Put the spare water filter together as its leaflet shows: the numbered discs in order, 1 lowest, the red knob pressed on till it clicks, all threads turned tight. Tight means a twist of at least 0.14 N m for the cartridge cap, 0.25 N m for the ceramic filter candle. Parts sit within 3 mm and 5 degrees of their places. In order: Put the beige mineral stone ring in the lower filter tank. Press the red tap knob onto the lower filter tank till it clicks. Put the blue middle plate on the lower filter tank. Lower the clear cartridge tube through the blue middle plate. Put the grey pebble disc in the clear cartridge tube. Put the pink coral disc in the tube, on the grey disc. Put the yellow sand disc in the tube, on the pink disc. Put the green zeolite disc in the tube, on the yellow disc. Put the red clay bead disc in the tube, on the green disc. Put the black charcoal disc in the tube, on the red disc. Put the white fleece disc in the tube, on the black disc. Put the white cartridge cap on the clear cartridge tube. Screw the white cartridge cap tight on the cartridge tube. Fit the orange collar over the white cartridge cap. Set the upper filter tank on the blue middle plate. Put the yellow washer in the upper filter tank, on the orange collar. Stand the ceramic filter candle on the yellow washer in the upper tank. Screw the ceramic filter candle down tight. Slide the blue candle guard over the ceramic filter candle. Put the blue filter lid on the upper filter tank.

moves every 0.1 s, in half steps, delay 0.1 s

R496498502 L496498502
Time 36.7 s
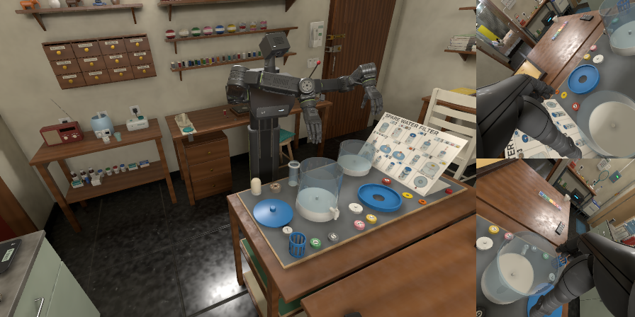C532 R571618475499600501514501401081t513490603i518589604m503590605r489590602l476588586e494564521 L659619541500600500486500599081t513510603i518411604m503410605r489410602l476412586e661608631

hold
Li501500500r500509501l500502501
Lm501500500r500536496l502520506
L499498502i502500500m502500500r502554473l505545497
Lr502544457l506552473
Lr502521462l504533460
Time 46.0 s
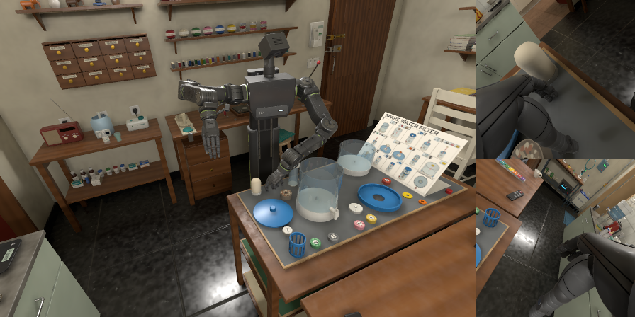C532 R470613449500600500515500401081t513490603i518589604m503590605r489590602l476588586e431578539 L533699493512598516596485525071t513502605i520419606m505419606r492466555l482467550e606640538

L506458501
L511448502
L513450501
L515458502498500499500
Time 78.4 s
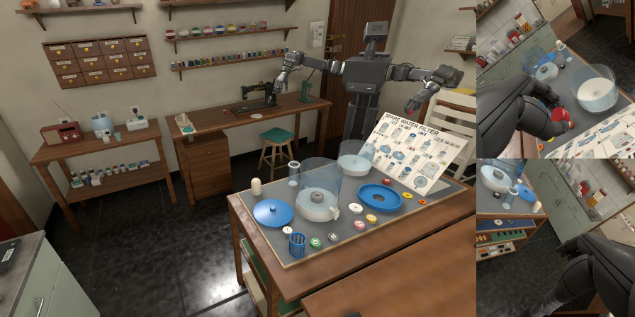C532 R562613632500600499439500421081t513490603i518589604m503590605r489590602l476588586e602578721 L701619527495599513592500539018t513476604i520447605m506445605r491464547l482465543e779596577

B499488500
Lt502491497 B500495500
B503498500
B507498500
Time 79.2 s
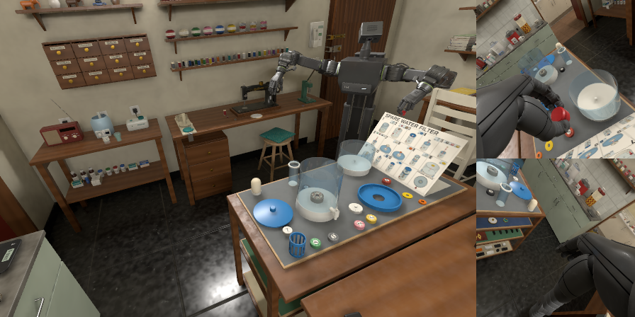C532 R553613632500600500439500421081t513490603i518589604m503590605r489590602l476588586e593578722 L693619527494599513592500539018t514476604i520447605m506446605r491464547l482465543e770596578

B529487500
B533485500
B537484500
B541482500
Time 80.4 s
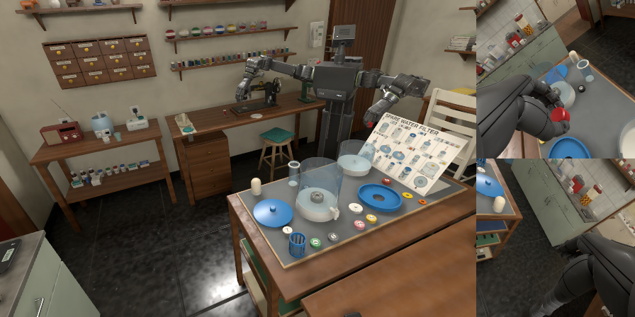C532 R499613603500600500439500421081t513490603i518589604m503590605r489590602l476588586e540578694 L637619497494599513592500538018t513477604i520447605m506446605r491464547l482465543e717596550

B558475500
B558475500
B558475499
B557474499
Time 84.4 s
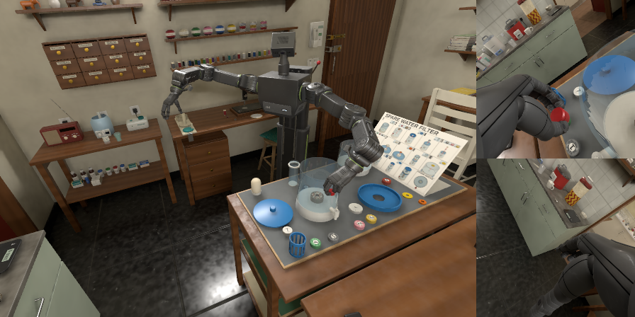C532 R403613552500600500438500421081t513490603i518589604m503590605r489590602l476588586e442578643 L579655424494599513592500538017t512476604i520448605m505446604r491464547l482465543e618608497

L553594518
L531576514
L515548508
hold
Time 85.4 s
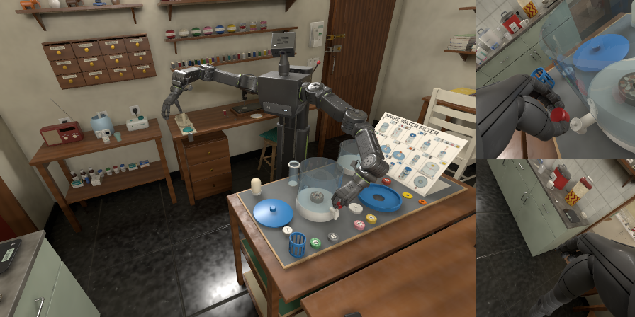C532 R403613552500600500438500421081t513490603i518589604m503590605r489590602l476588586e442578642 L588672426495599513592500538017t512476604i520448605m505446604r491464547l482465543e622615499

L499496504
hold
hold
hold
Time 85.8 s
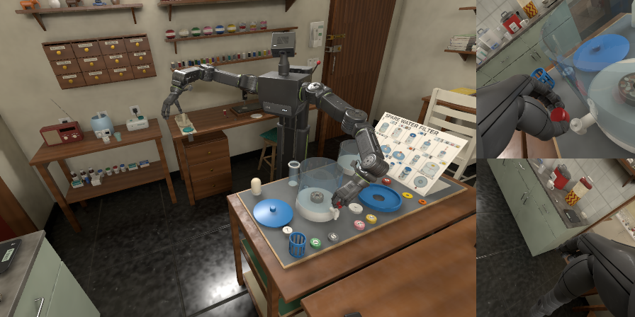C532 R403613552500600500438500421081t513490603i518589604m503590605r489590602l476588586e442578642 L588671426495599513592500538017t512476604i520448605m505446605r491464547l482465543e623615499

L501510512494498502500
L501520518490498503500
L503528518490500503500
L502532514
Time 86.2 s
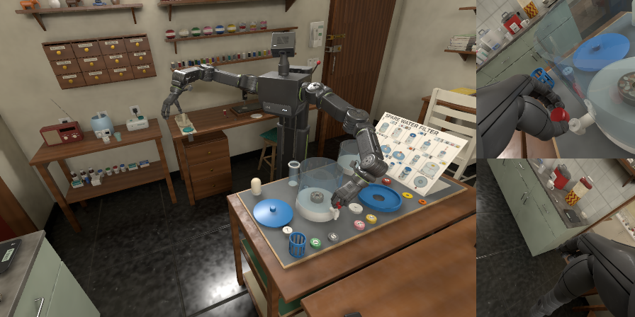C532 R403613552500600500438500421081t513490603i518589604m503590605r489590602l476588586e442578642 L588673427494599511592501539017t512476604i520448605m505446605r491464547l482465543e626616501

L500532508
L499530504498500501500
L501520504t502486496i499505498
L501510504
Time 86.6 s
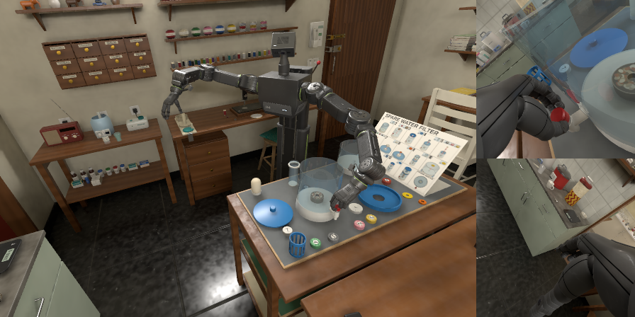C532 R403613552500600500438500421081t513490603i518589604m503590605r489590602l476588586e442578642 L588678429493599509592503539017t512476604i520448605m505446605r491464547l482465543e628618502

Lt502488497i499504498m500507497
Lt501491498i499503499m500506498
hold
hold
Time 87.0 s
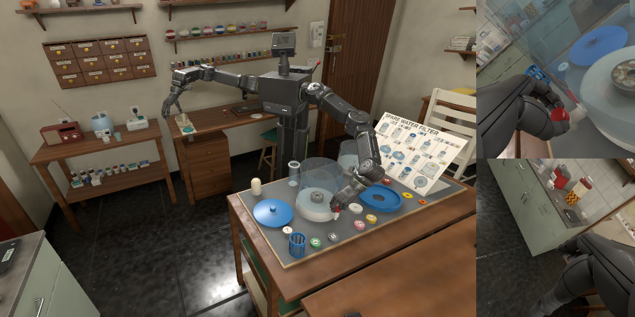C532 R403613552500600500438500421081t513490603i518589604m503590605r489590602l476588586e442578642 L588680429493599508592503539017t513476604i520448605m505446605r491464547l482465543e628618502

L499500504t501481494i499508498m499510496r500500501
L499504504t503469486i498515494m499516492l500500501
Lt504463481i497518493m499519490
L499504502t504463480i497518492m499520489
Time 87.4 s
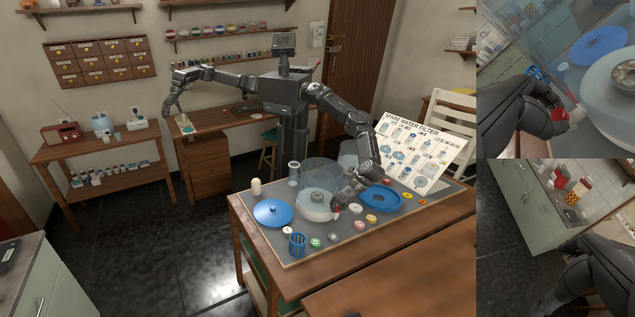C532 R403613552500600500438500421081t513490603i518589604m503590605r489590602l476588586e442578642 L588680429493599508592503539016t513475604i520448605m505446605r491464547l482465543e628619502

L499506502t505460477i497520491m499522488r500500499l500500499
L499510502t506457472i497523489m499524486
L499514504t507454466i497525487m498526484
L499518504
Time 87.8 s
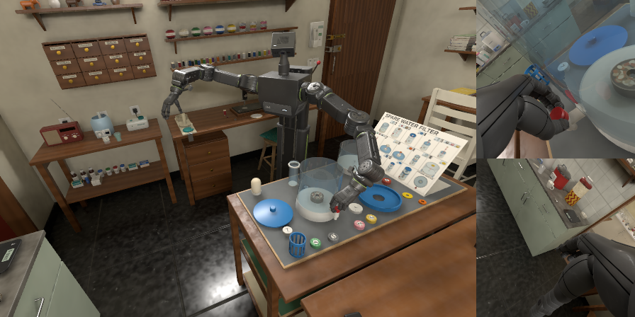C532 R403613553500600500438500421081t513490603i518589604m503590605r489590602l476588586e442578642 L588680429493599508592503539014t514474604i519449605m505447604r491464547l481465543e627619502

L499520504
L499524504t506454467
hold
Lt507454466m499525486
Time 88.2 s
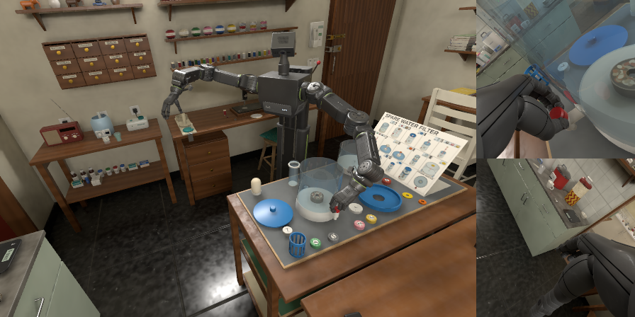C532 R403613553500600499438499421081t513490603i518589604m503590605r489590602l476588586e442578642 L588680429493599507592504539014t514474604i519449605m505446604r491464547l481465543e627619502

hold
hold
L501510502t503472488i499513495m500514495
L502502499t500501500i500501500m500501500
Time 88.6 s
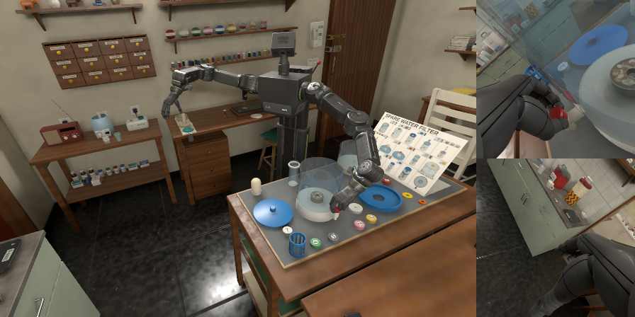C532 R403613553500600499438499421081t513490603i518589604m503590605r489590602l476588586e442578642 L588681429493599507592504539014t514474604i519449605m504446604r491464547l481465543e627620502

L502494499i500499500m500499500
L502490501t500501500i499498500m500498500
Lt500500499i499498500m500498500
L502490501t499501499i499497500m500497500
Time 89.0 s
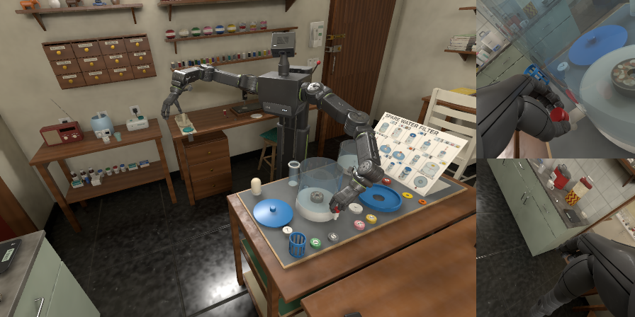C532 R403613552500600500438500421081t513490603i518589604m503590605r489590602l476588586e442578642 L588680429493599508592503539020t514478604i519447605m504445604r491464547l481465543e627619502

L501492502t499508499i500491500m501491500r500500502l501501503
L501490502t498515500i500483500m501486501r500501503
L501476504t499517501i501480500m501482501r500502506l501501505
L503460503500498500500t500517501i501482500m500481501
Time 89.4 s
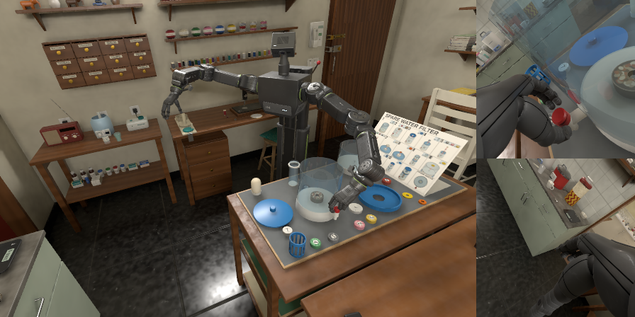C532 R403613552500600500438500421081t513490603i518589604m503590605r489590602l476588586e442578642 L588679429493599508592503539041t513488604i519434605m505434605r491465549l482466545e627619502

L515454502500490500500t500516500i501484500m500481500r500500503
L532458503500478500500t500513499i500490500r500500502l500500501
L553460503498466499500i500494500l500500501
L568462505498458499500t500503500m500500499r500500502l500500501
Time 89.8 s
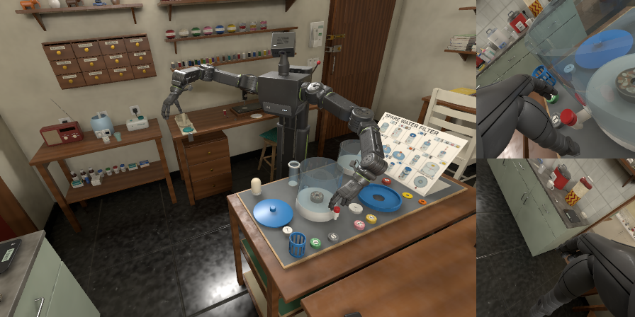C532 R403613552500600500438500421081t513490603i518589604m503590605r489590602l476588586e442578642 L591672428493599508589503545080t513506604i520415605m505413605r491466554l482467548e632615503

L581466512498452499500m500501500
L585472519498450499500
L585480527498448499500
L586490535499448496500
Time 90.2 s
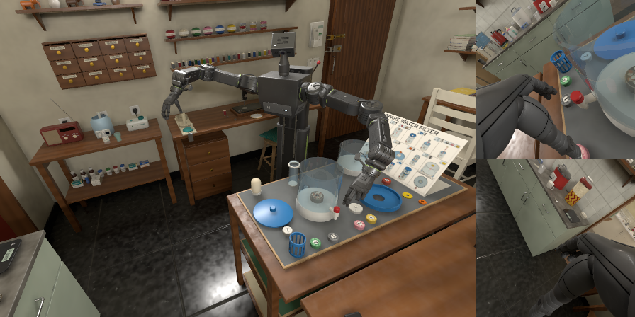C532 R403613552500600500438500421081t513490603i518589604m503590605r489590602l476588586e442578642 L603668430493600504575502567081t513508604i520414605m505413605r491466555l482467549e644610510

L583504546499450496500
L577514556499450496500
L571522564499450498500
L564528569499448498500e544456556
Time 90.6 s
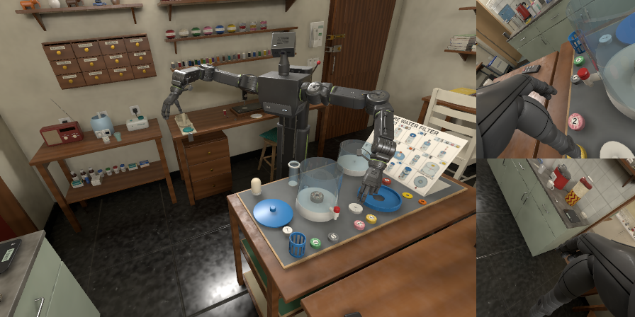C532 R403613552500600500438500421081t513490603i518589604m503590605r489590602l476588586e442578642 L617669437494600502553502585081t513508604i520414605m505413605r491466555l482466549e655602520

L560534574499448498500
L554538578499448498500
L551540581501450498500
L549540581501450498500
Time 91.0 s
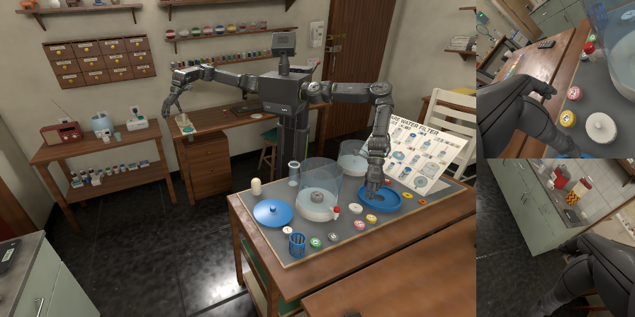C532 R403613552500600500438500421081t513490603i518589604m503590605r489590602l476588586e442578642 L627674448496600500526501596081t513508604i520414605m505413605r491466555l482466549e662595529

L548538584501448498500
L548538584499448498500
L550538585499448498500
L551536587499448498500e521508544
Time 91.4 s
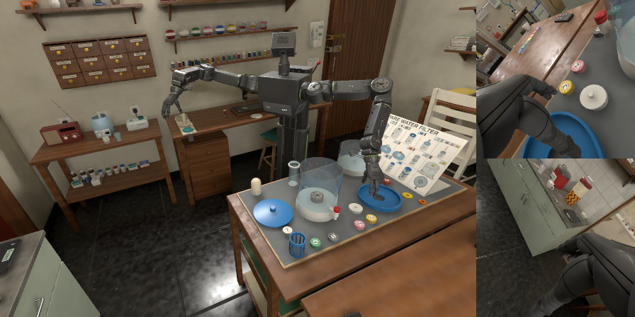C532 R403613552500600500438500421081t513490603i518589604m503590605r489590602l476588586e442578642 L634681461498600500499500600081t513508604i520414605m505413605r491466555l482466549e665592536

L553534588501448498500e522506548
L552530585501452498500
L545526574501460498500
L536518558501468498500
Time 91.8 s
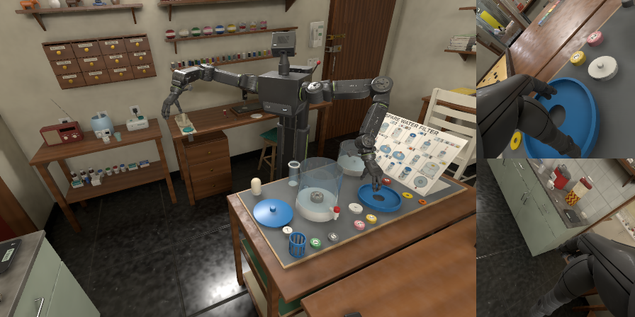C532 R403613552500600500438500421081t513490603i518589604m503590605r489590602l476588586e442578642 L643686475499600499472500596081t513508604i520414605m505413605r491466555l482466549e669592543

L523510535
hold
hold
L501500504500498500500
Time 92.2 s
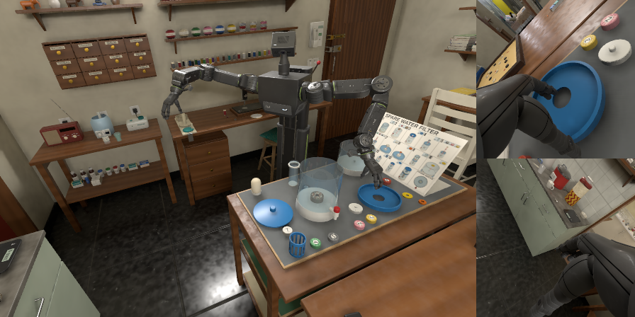C532 R403613552500600500438500421081t513490603i518589604m503590605r489590602l476588586e442578642 L646688480500600500461500592081t513508604i520414605m505413605r491466555l482466549e670592546

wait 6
L502500499
hold
hold
hold
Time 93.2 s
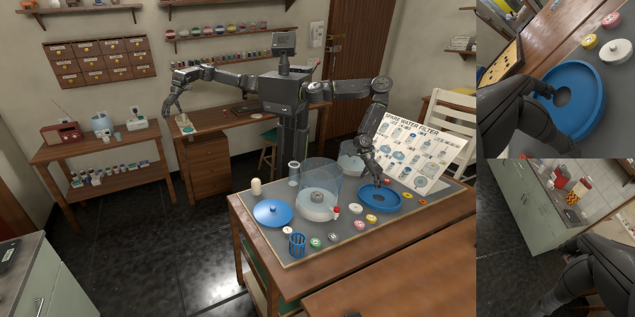C532 R403613552500600500438500421081t513490603i518589604m503590605r489590602l476588586e442578642 L647688480500600500461500592081t513508604i520414605m505413605r491466555l482466549e670593546

L503514495t500499500i500501500m500501500l501501501
L503530489
L505546488
L504554493
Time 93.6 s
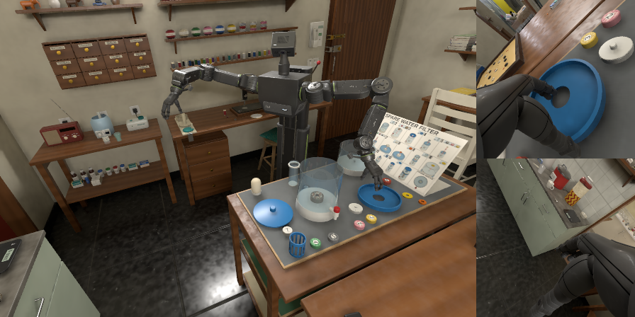C532 R403613553500600500438500421081t513490603i518589604m503590605r489590602l476588586e442578642 L647691479500600500461500592080t513507604i520415605m505414605r491466555l482467550e670594545

L501550498
L500540500
L501524502
L501512502
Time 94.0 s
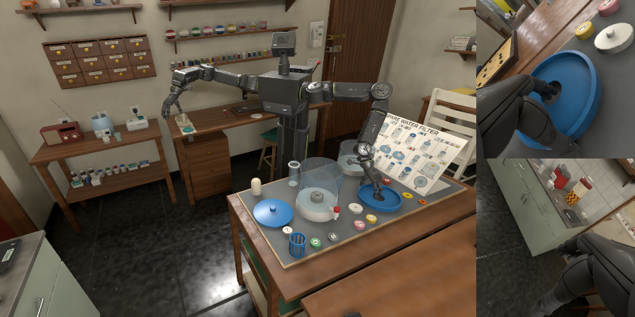C532 R403613552500600500438500421081t513490603i518589604m503590605r489590602l476588586e442578642 L647699478500600500461500592080t513507604i520415605m505414605r491466555l482467550e668597539

hold
hold
hold
L501500502t500496500i500503500m500503500
Lt500493500i500505500m500505500
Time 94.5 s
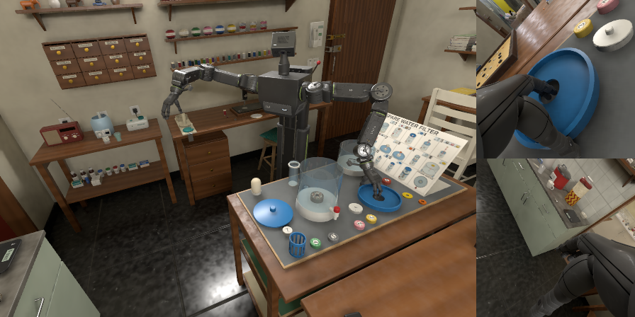C532 R403613552500600500438500421081t513490603i518589604m503590605r489590602l476588586e442578642 L647700478500600500461500592080t513507604i520415605m505414605r491466555l482467550e667598538

Li500505500m500505500
L501500502t500494500i500505500m500505500
Lt500494500i500505500m500505500
Lt500498500i500505500m500505500
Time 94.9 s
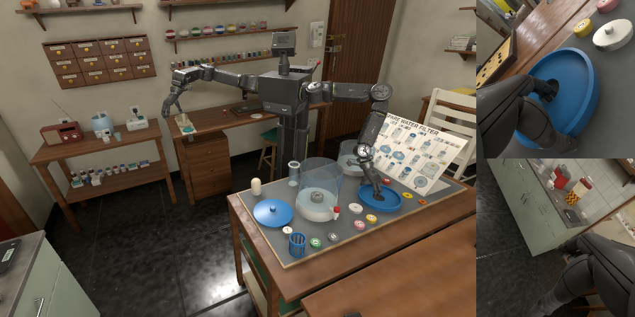C532 R403613552500600500438500421081t513490603i518589604m503590605r489590602l476588586e442578642 L647700478500600500461500592066t513500604i520421605m505420605r491466555l482467550e667598538

Li500499500m500505500
Lt500497500i500501500m501500500
Lt500482500i500507500m500506499r500500499l500500499
Lt501468497i499515500m500513498r500500497l500500498
Lt502458492i499521499m499519497
Lt503460492m499519497l501500498
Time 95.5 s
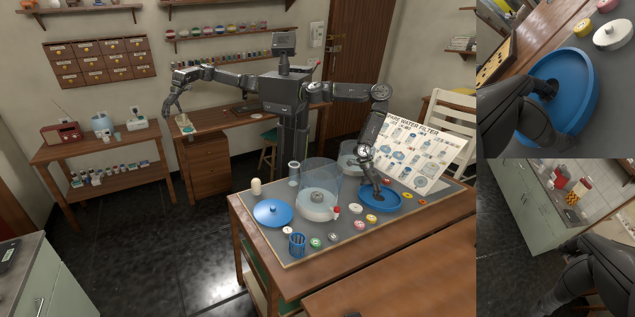C532 R403613552500600500438500421081t513490603i518589604m503590605r489590602l476588586e442578642 L647700478500600500461500592061t513497604i520423605m506423605r491466554l482467549e667598538

Lt503460491i499521499m499521497r500500498l501499498
Lr500500498
Lm499521496r500500498l500500498
L501496502
L502484499i500522499r500500498l500500498
L500468494500504500500
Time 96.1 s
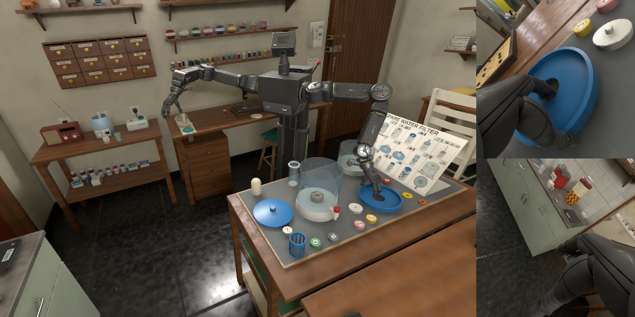C532 R403613552500600500438500421081t513490603i518589604m503590605r489590602l476588586e442578642 L647700478500600500461500592060t513495605i519423605m506423605r492466551l482467546e667598538

L498450473500512500500
L496438451500520500500r500499498l500499499
L493424427500530500500
L488412410500536500500
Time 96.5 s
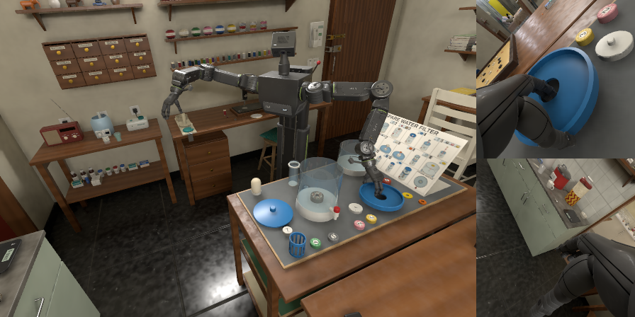C532 R403613552500600500438500421081t513490603i518589604m503590605r489590602l476588586e442578642 L647694474500600500465500594060t513495605i519423605m506423605r492466549l482466544e668596540

L483404401498540501500
L477400400498542501500r500499499l500499499
L471396402496542501500e484484474
L464394408496542501500e486496475
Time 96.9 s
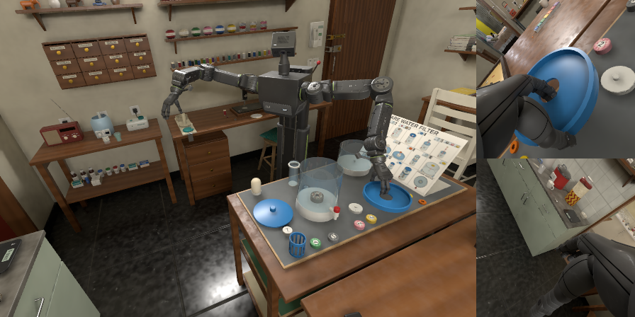C532 R403613552500600500438500421081t513490603i518589604m503590605r489590602l476588586e442578642 L645681460500600502485498599060t513495605i519423605m506423605r492465548l482465543e666591537

L457392412496544501500
L451390421498544501500
L441390428498544501500
L432390439498544501500
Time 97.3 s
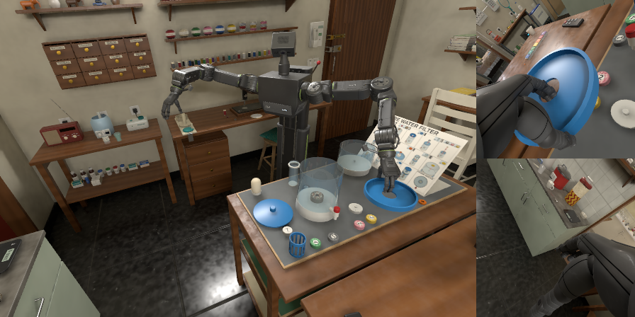C532 R403613552500600500438500421081t513490603i518589604m503590605r489590602l476588586e442578642 L639664445500600501508499600060t513495605i519423605m506423605r492464547l482465543e664591533

L421392452498544501500
L411394466498544501500
L400402486498544501500
L393410507498544501500
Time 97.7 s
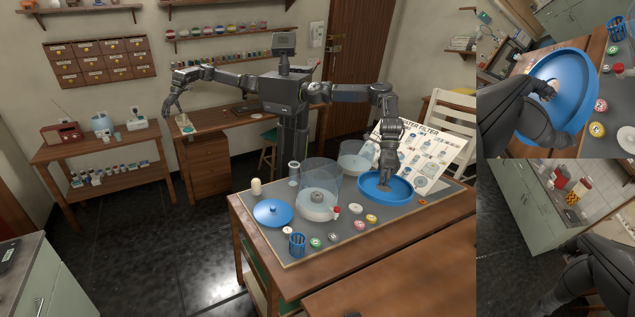C532 R403613552500600500438500421081t513490603i518589604m503590605r489590602l476588586e442578642 L627648436500600501531499595060t513495605i519423605m506423605r492464547l482465543e661595527

L386426530498544501500
L383442549498544501500
L384462568498542501500
L389480583499542502500
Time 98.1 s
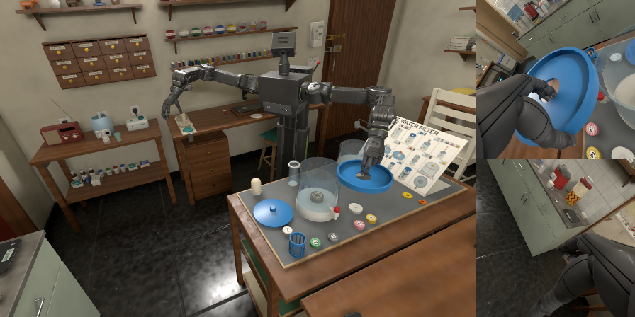C532 R403613552500600500438500421081t513490603i518589604m503590605r489590602l476588586e442578642 L609635438501600501553499585060t513495605i519423605m506423605r492464547l482465543e657597523

L398500593501542502500
L409514594501540502500
L431524583501534502500
L450526565501526502500
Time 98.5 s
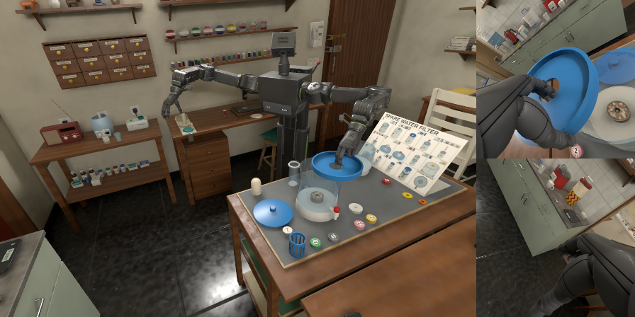C532 R403613552500600500438500421081t513490603i518589604m503590605r489590602l476588586e442578642 L593634451501600500571500570060t513495605i519423605m506423605r492464547l482465543e658597523

L473520541
hold
hold
hold
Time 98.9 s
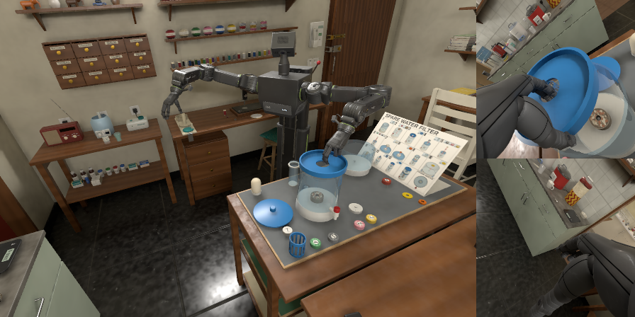C532 R403613552500600500438500421081t513490603i518589604m503590605r489590602l476588586e442578642 L586637459500600500579500562060t513495605i519423605m506423605r492464547l482465543e659596524

L499498504
hold
L502498506
L507504523499500502500
L511514538
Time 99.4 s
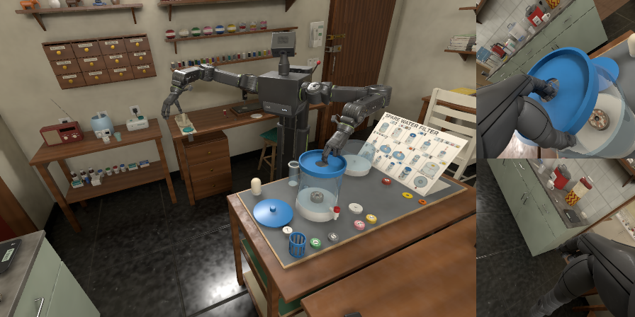C532 R403613552500600500438500421081t513490603i518589604m503590605r489590602l476588586e442578642 L586638459500600500579500562060t513495605i519423605m506423605r492464547l482465543e659596524

L514526542499500504500e519488530
L511534536
L507536523
L503532512t503461491i501522499m498522496
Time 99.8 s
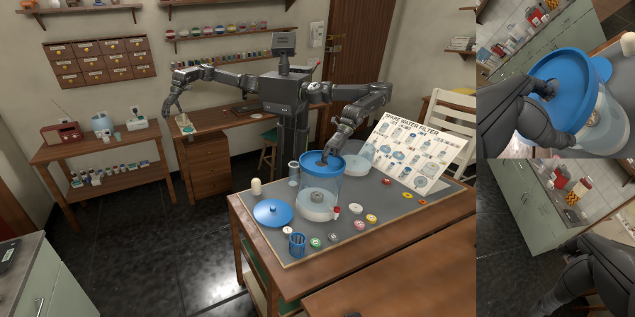C532 R403613553500600500438500421081t513490603i518589604m503590605r489590602l476588586e442578642 L588642465499600500579501562060t513495605i519423605m506423605r492464547l482465543e662594529

L502522506
hold
hold
hold
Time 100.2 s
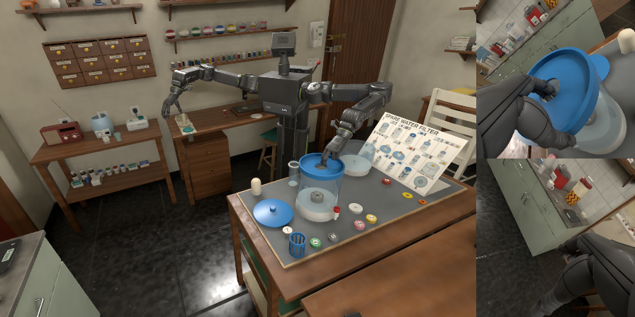C532 R403613552500600500438500421081t513490603i518589604m503590605r489590602l476588586e442578642 L588646466498600500579501562060t513496605i521423605m506423605r492464547l482465543e662593530

hold
hold
L502498499
L501498498
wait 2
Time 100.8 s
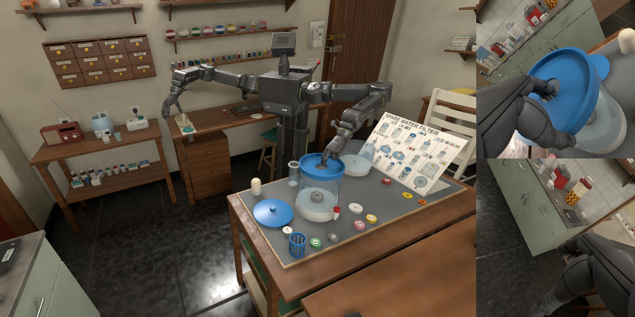C532 R403613552500600500438500421081t513490603i518589604m503590605r489590602l476588586e442578642 L588646465498600500579501562060t513496605i521423605m506423605r492464547l482465543e662593529

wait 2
Lt502479498i500511500m498511499
Lt501500500i500501500m500501500
Lt500501500i500499500m500499500
L501496502t500501500i500498500m500498500
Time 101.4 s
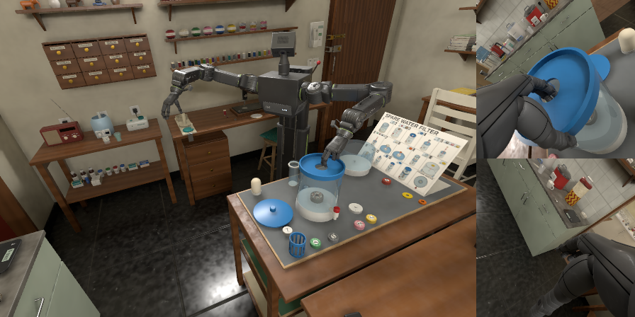C532 R403613552500600500438500421081t513490603i518589604m503590605r489590602l476588586e442578642 L588646465498600500579501562062t513497604i520423605m505423605r492464547l482465543e662594529

Lt500501500i500498500m500498500
L501498502t500501500i500497500m500497500
Lt500509500i500492500m500492500r500500502l500502502
L501496502r500501503l500501502
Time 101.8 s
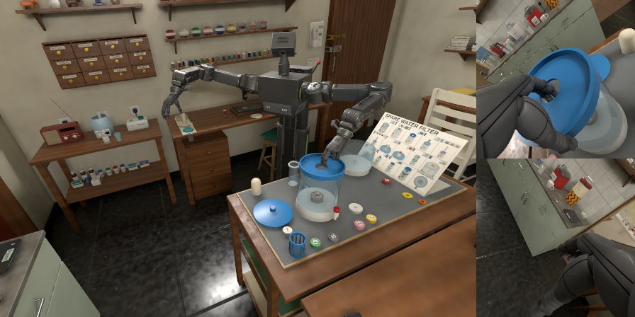C532 R403613552500600500438500421081t513490603i518589604m503590605r489590602l476588586e442578642 L588645465498600500579501562067t513500604i520420605m506420605r492464547l482465543e662594529

L501480502t500506500i500497500m500496500r500502504l501502505
L501462502500502500500r500501505l500500503
L492450502500508500500r500500503l500500502
L483448505500518500500t500499500r500500502l500500501
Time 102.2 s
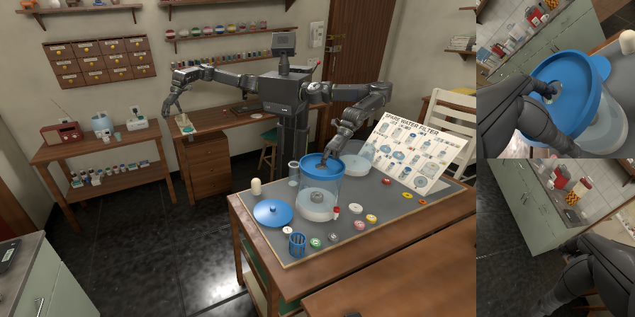C532 R403613552500600500438500421081t513490603i518589604m503590605r489590602l476588586e442578642 L588643465498600500579501561081t513508604i520414605m506414605r492466551l482467547e662593529

L461450509499528498500r500500503l501501503
L440454516499538498500
L423462527500544500500
L416470540500548500500
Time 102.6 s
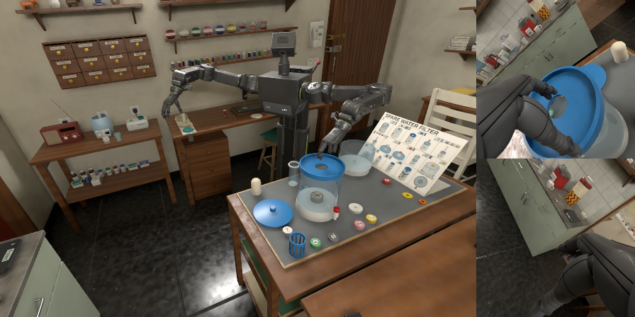C532 R403613552500600500438500421081t513490603i518589604m503590605r489590602l476588586e442578642 L583635466499600500586501551081t513507604i520414605m506414605r492466555l482467550e660595526

L416480554500548500500
L420492568500548500500
L428506582500548500500
L439520591500550500500
